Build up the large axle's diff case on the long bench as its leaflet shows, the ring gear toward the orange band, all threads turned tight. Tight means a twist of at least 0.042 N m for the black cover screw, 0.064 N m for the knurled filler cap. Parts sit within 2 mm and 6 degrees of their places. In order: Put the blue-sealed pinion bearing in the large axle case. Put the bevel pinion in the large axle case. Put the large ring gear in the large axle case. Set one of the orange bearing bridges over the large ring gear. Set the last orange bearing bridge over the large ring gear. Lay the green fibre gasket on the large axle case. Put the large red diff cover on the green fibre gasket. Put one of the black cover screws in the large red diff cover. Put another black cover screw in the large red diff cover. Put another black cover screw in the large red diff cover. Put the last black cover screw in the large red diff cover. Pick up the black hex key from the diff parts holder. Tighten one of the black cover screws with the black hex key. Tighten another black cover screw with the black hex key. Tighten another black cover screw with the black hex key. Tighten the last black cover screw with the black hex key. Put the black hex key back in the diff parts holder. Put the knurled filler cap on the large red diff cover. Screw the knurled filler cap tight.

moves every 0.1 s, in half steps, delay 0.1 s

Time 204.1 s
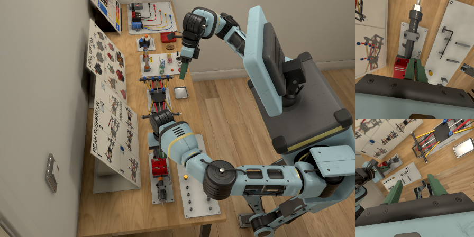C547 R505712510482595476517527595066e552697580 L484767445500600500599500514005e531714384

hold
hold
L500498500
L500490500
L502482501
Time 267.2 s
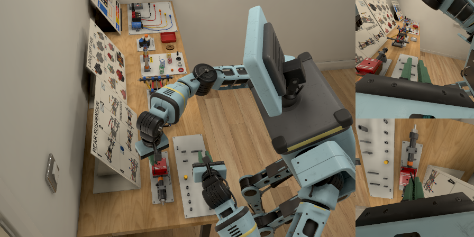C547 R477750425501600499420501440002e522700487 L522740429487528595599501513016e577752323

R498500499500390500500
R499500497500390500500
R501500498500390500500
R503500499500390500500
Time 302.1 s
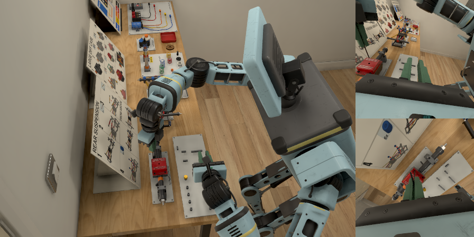C547 R475750442501600499538500592002e517705505 L522740429487528595599501513016e576752322

R500500500501390498500
R500502500500398500500
R500506500500436500500
R500510500500486500500
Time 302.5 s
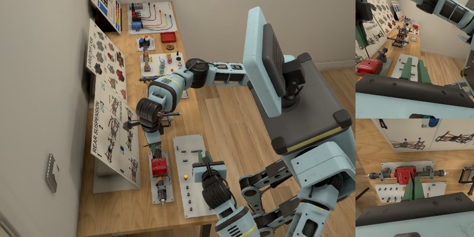C547 R475750442501600499464501593002e517706505 L522740429487528595599501513016e576752322

R500508500500544500500
R500504500500588500500
R500504500500606500500
R500504500500612500500
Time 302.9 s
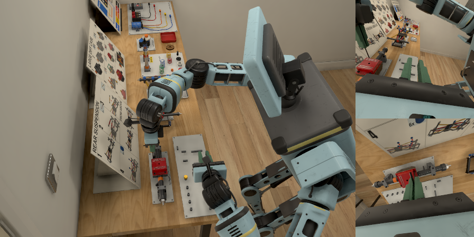C547 R475751442501600499502501600002e517707505 L522740429487528595599501513016e576752322

R500502500500612500500e499492502
R500502500500612500500
R500502500500612500500
R500502500500612500500
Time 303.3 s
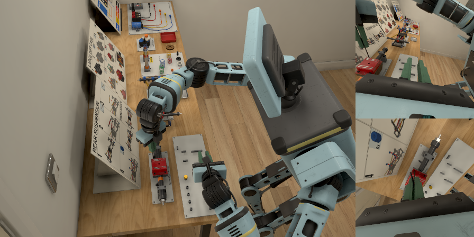C547 R475751442501600499576500565002e517706506 L522740429487528595599501513016e576752322

R500502500500610500500
R500502500500610500500
R500502500500610500500
R500502500500610500500e503488499
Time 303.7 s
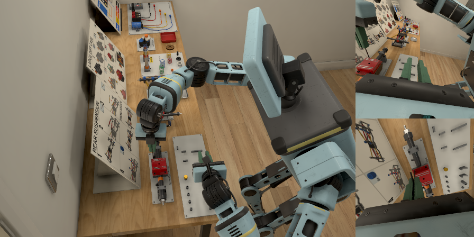C547 R475751442501600499599499487002e517705506 L522740429487528595599501513016e576752322

R500502500501610498500
R500502500501610498500
R500502500500610500500
R500502500500610500500
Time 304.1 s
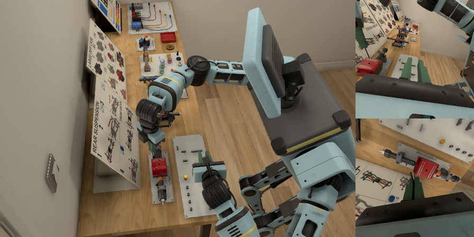C547 R475751442501600499557499418002e518703505 L522740429487528595599501513016e576753322

R500502500500610500500
R500502500500610500500
R502502501500608500500
R500502500500610500500
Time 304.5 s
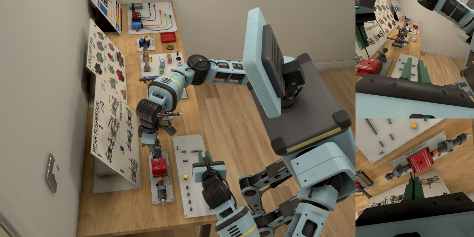C547 R475751442501600500478500402002e518702505 L522740429487528595599501513016e576753322

R500502500500610500500
R500502500498610499500
R500502500498610499500
R500502500500608500500
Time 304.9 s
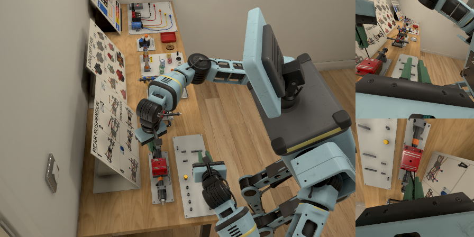C547 R475751442501600499413500451002e518701505 L522740429487528595599501513016e576753322

R500502500500610500500e503488499
R500502500500602500500
R500502500500564500500
R500502500500522500500
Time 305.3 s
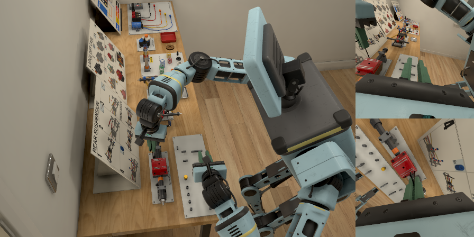C547 R475751442501600500403501524002e519699505 L522740429487528595599501513016e576752322

R500502500500504500500
hold
hold
R500496500
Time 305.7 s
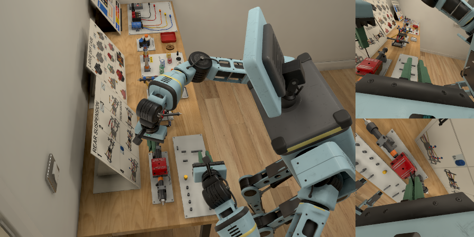C547 R475751442501600500404501529002e519699505 L522740429487528595599501513016e576752322

R500492500500492500500
R500492500500454500500
R498496499500412500500
R498500499500392500500
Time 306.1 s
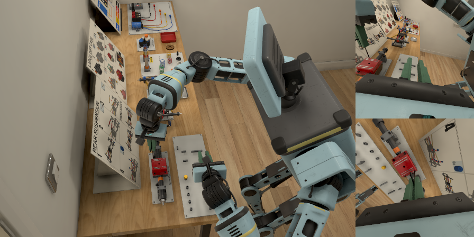C547 R475750442501600500400501505002e519698505 L522740429487528595599501513016e576752322

R500500500500390500500
R500500500500390500500
R500500500500390500500
R500500500500390500500
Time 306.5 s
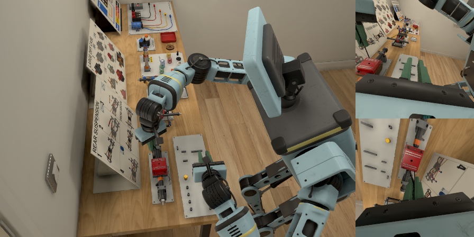C547 R475750442501600499429500430002e518700505 L522740429487528595599501513016e576752322

R500500500500392500500
R501500498500390500500
R500500500500390500500
R501500498500390500500
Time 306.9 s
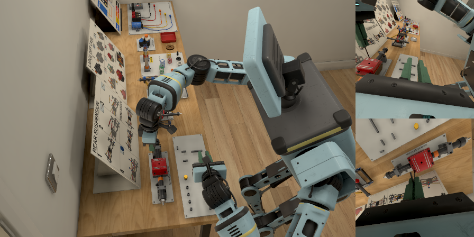C547 R475750442501600499503499400002e518702505 L522740429487528595599501513016e576752322

R500500500500390500500
R500500500500390500500
R500500500500390500500
R500500500500390500500
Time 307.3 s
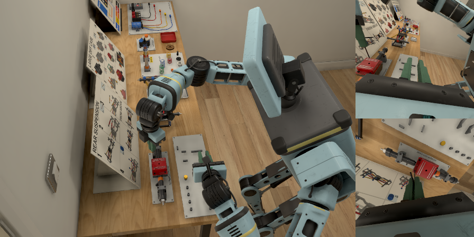C547 R475750442501600499577499436002e518704505 L522740429487528595599501513016e576752322

R502500501500390500500
R502500501500390500500
R500500500500390500500
R500500500500390500500
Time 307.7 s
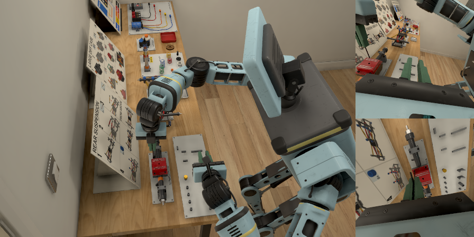C547 R475750442501600499599499513002e517705506 L522740429487528595599501513016e576752322

R500500500500390500500
R500500500500390500500
R500500500500392500500
R500502500500390500500e498496499
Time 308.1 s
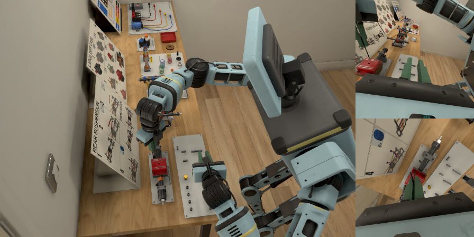C547 R475750442501600499557500582002e517706506 L522740429487528595599501513016e576752322

R500502500502390501500
R500500500502390501500
R500500500501396498500
R500506500501436498500
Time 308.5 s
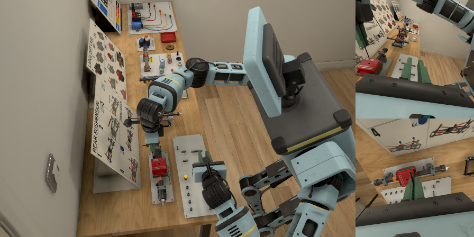C547 R475750442501600500478501598002e517706505 L522740429487528595599501513016e576752322

R500512500500486500500
R500508500500544500500
R500504500500588500500
R500504500500608500500
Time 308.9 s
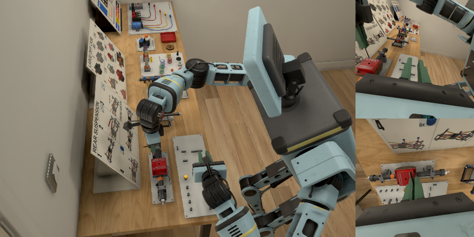C547 R475751442501600500483501598002e517707505 L522740429487528595599501513016e576752322

R500504500500610500500
R500502500500612500500
R500502500500612500500
R500502500500610500500
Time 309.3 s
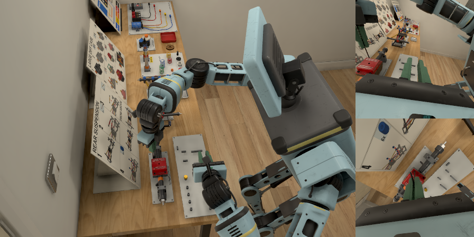C547 R475751442501600500561500579002e517706505 L522740429487528595599501513016e576752322

R500502500500610500500
R500502500500612500500e499492502
R500502500500610500500
R500502500500610500500
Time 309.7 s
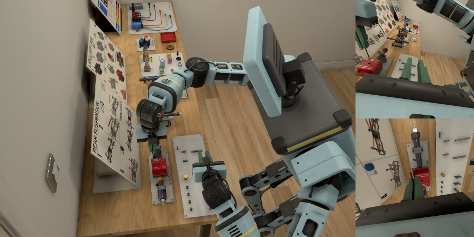C547 R475751442501600499600499508002e517705505 L522740429487528595599501513016e576752322

R500502500500610500500
R500502500500610500500
R500502500500610500500
R500502500500610500500
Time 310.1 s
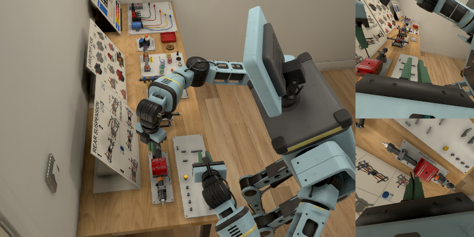C547 R475751442501600499573499432002e517705505 L522740429487528595599501513016e576752322

R500502500501610498500e504492500
R500502500501608498500
R500502500500610500500
R502502501500610500500
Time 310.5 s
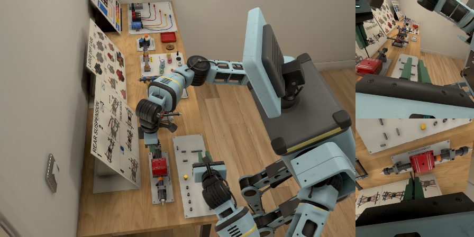C547 R475751442501600500499500400002e518703505 L522740429487528595599501513016e576753322

R502502501500610500500
R500502500500610500500
R500502500500610500500
R500502500500612500500
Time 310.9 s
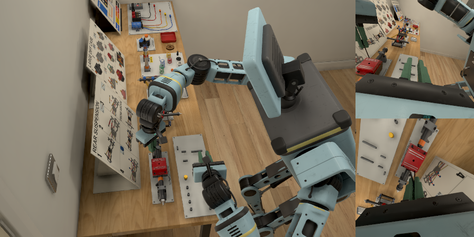C547 R475751442501600500425500433002e518702505 L522740429487528595599501513016e576752322

R500502500498610499500e502488501
R500502500498610499500
R500502500500602500500
R500502500500564500500
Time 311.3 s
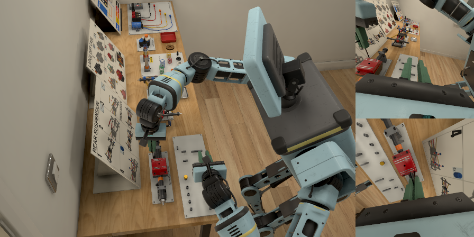C547 R475751442501600499401501510002e518700505 L522740429487528595599501513016e576752322

hold
hold
hold
R500496500500500500500
R500492500500494500500
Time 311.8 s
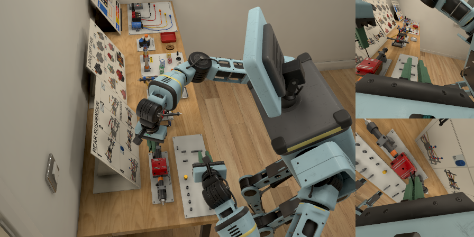C547 R475751442501600499404501529002e518699505 L522740429487528595599501513016e576752322

R498492499500454500500
R498496499500412500500
R500500500500394500500
R500500500500390500500
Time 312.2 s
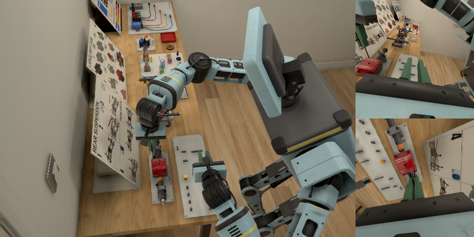C547 R475750442501600499401501485002e518699505 L522740429487528595599501513016e576752322

R500500500500390500500
R498500499500390500500
R500500500500392500500
R501500498500390500500
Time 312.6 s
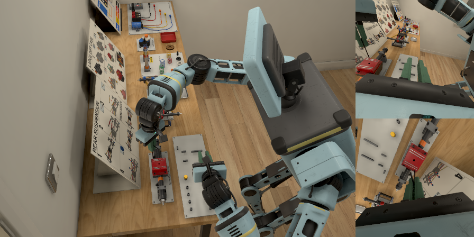C547 R475750442501600499444500417002e518701505 L522740429487528595599501513016e576752322

R500500500500390500500
R501500498500390500500
R501500498500390500500
R500500500500388500500
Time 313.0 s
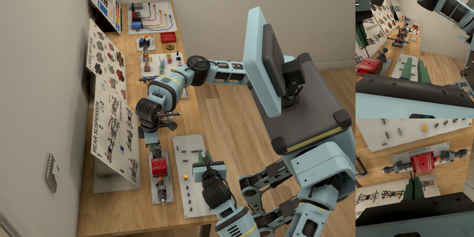C547 R475750442501600499524499403002e518703505 L522740429487528595599501513016e576752322

R500500500500390500500
R502500501500390500500
R502500501500390500500
R500500500500390500500
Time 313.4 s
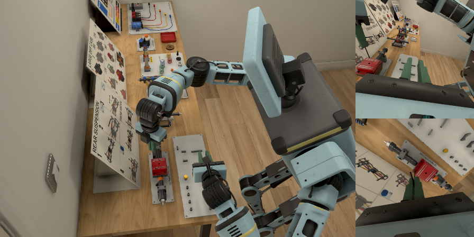C547 R475750442501600500588499453002e517704505 L522740429487528595599501513016e576752322

R500500500500390500500
R500500500500390500500
R500500500500390500500
R500500500500392500500
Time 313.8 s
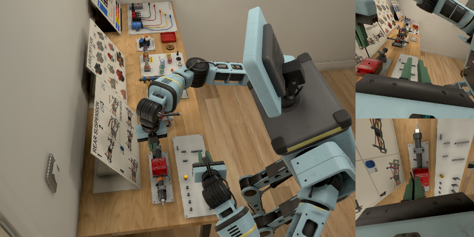C547 R475750442501600500594500534002e517705505 L522740429487528595599501513016e576752322

R500500500501390498500
R500500500501390498500
R500502500500390500500
R500502500500388500500
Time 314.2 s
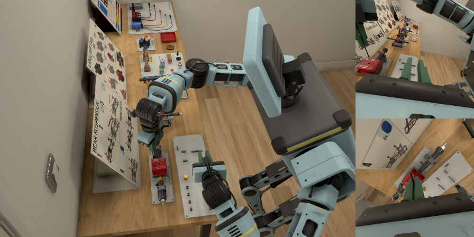C547 R475750442501600500539500592002e517706505 L522740429487528595599501513016e576752322

R499500502500390500500
R500500500500400500500
R500506500500438500500
R500510500500486500500
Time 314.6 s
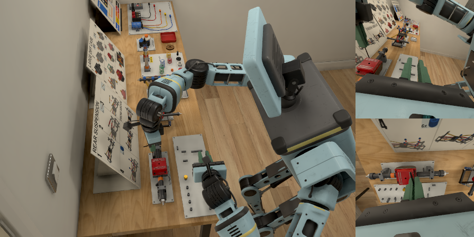C547 R475750442501600499464501593002e517707505 L522740429487528595599501513016e576752322

R500508500500542500500e500494504
R500506500500588500500
R500504500500608500500
R500504500500612500500
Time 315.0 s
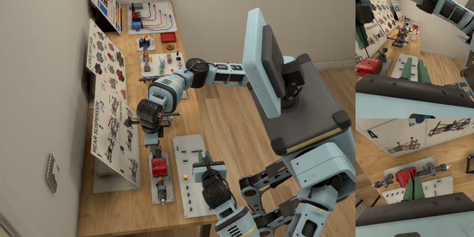C547 R475751442501600499503500600002e517707506 L522740429487528595599501513016e576753322

R500502500500610500500
R500502500500612500500
R500502500500612500500
R500502500500610500500
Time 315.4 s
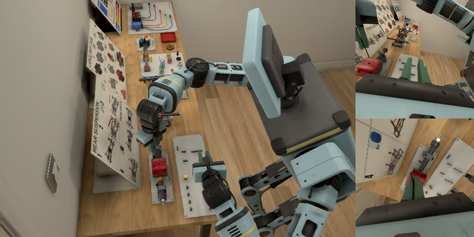C547 R475751442501600500576500565002e517706506 L522740429487528595599501513016e576753322

R500502500500610500500
R500502500500610500500
R500502500500610500500
R500502500500610500500
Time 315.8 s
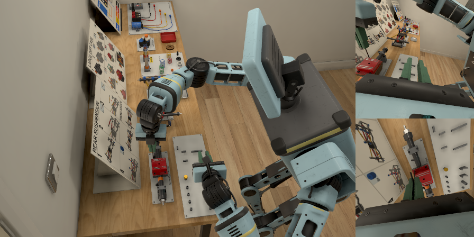C547 R475751442501600500599499487002e517705505 L522740429487528595599501513016e576753322

R500502500500610500500
R500502500500610500500
R500502500500610500500
R500502500500610500500e503488499
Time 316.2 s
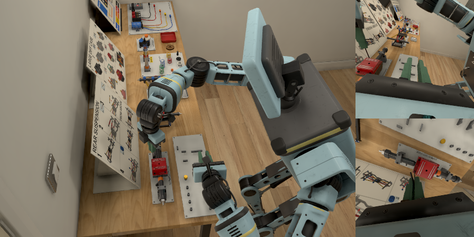C547 R475751442500600500557499418002e517705505 L522740429487528595599501513016e576753322

R500502500498610499500
R500502500498608499500
R500502500500608500500
R500502500501610498500
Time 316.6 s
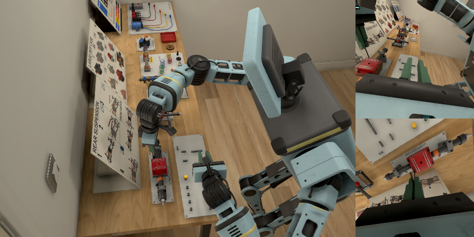C547 R475751442501600499478499402002e518703506 L522740429487528595599501513016e576752322

R500502500500610500500
R500502500500610500500
R500502500500610500500
R500502500500610500500
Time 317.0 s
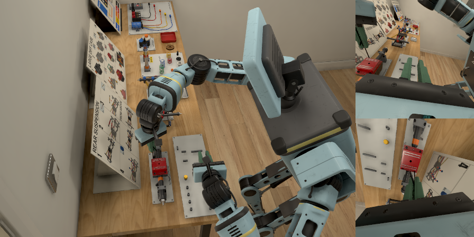C547 R475751442501600500413501451002e518702505 L522740429487528595599501513016e576753322

R500502500500610500500
R500502500500602500500
R500502500500564500500
hold
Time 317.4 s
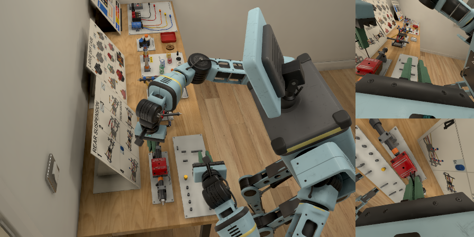C547 R475751442501600500403501525002e518700505 L522740429487528595599501513016e576752322

hold
hold
R500496500500500500500
R500492500500492500500
R500492500500454500500
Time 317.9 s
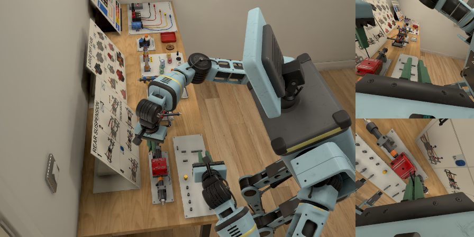C547 R475751442501600500404501528002e518700505 L522740429487528595599501513016e576753322

R500496500500412500500
R500500500500394500500
R498500499500392500500
R498500499500390500500
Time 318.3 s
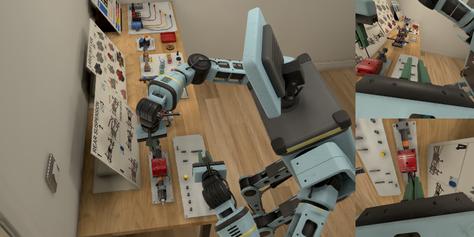C547 R475750442501600500406501465002e518701505 L522740429487528595599501513016e576752322

R500500500500390500500
R500500500500390500500e501498503
R500500500500390500500
R501500498500390500500
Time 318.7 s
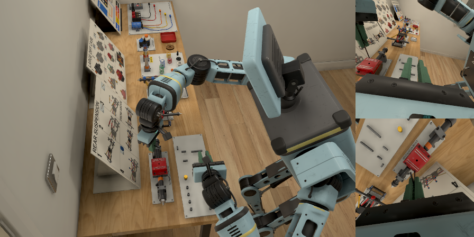C547 R475750442501600500463500407002e518702505 L522740429487528595599501513016e576752322

R501500498500390500500
R500500500500390500500
R500500500500392500500
R500500500500390500500
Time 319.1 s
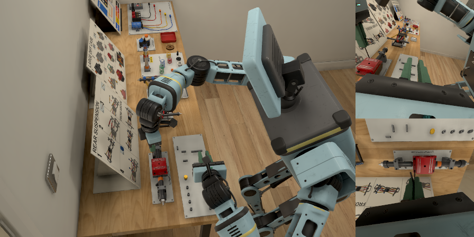C547 R475750442501600499544499410002e518703505 L522740429487528595599501513016e576752322

R500500500501388498500
R502500501501388498500
R503500499500390500500
R500500500500392500500
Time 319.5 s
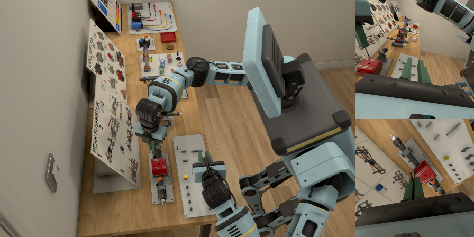C547 R475750442501600500596499472002e517705505 L522740429487528595599501513016e576752322

R500500500500390500500
R500500500500390500500
R500500500500390500500
R499500502500390500500
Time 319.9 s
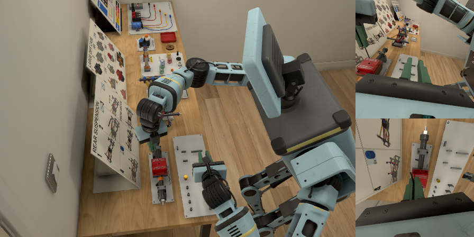C547 R475750442501600500585500553002e517706505 L522740429487528595599501513016e576752322

R499500502501390498500
R500500500501390498500
R501502498500392500500
R500502500500390500500
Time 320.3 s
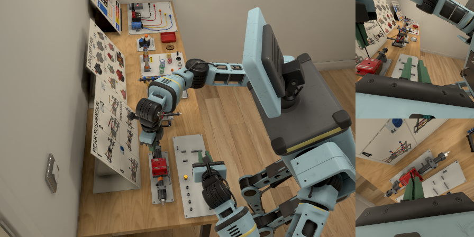C547 R475750442501600500518500598002e517707505 L522740429487528595599501513016e576752322

R499500502500398500500
R500506500500436500500
R500510500500486500500
R500508500500542500500
